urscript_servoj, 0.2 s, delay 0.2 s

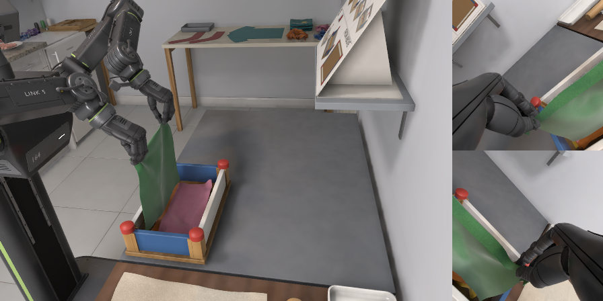R joints 137 40 -118 125 85 -63 77, 461 -99 263, -1 0 -100, 99 14 -1, 0, tips 13 33 104, 19 43 106, 2 40 105, -10 38 102, -23 40 92. L joints 140 36 -119 125 85 -67 90, 455 94 265, 0 0 -100, -100 -3 0, 0, tips 12 -31 105, 18 -42 105, 2 -42 106, -11 -39 103, -23 -39 92. Torso joints 643. Base. Camera 863 -759 713, -22 82 -52, 97 22 -7
servoj([2.3882, 0.7017, -2.0632, 2.1799, 1.4766, -1.1039, 1.3488]) # right
rq_move(255) # right
set_thumb([0.013, 0.033, 0.104]) # right
set_index([0.019, 0.043, 0.106]) # right
set_middle([0.002, 0.040, 0.105]) # right
set_ring([-0.010, 0.038, 0.102]) # right
set_little([-0.023, 0.040, 0.092]) # right
servoj([2.4350, 0.6217, -2.0825, 2.1904, 1.4872, -1.1753, 1.5647]) # left
rq_move(255) # left
set_thumb([0.012, -0.031, 0.105]) # left
set_index([0.018, -0.042, 0.105]) # left
set_middle([0.002, -0.042, 0.106]) # left
set_ring([-0.011, -0.039, 0.103]) # left
set_little([-0.023, -0.039, 0.092]) # left
set_torso([0.643])
set_base([0.000, 0.000, 0.0000])

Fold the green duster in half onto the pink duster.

servoj([2.3519, 0.6941, -2.0830, 2.1723, 1.4276, -1.0811, 1.3658]) # right
set_thumb([0.016, 0.061, 0.090]) # right
set_index([0.016, 0.025, 0.097]) # right
set_middle([0.004, 0.033, 0.101]) # right
servoj([2.3948, 0.6134, -2.1029, 2.1833, 1.4371, -1.1554, 1.5880]) # left
set_thumb([0.017, -0.064, 0.088]) # left
set_index([0.015, -0.025, 0.097]) # left
set_middle([0.004, -0.032, 0.101]) # left
set_ring([-0.011, -0.039, 0.102]) # left
set_little([-0.023, -0.040, 0.092]) # left
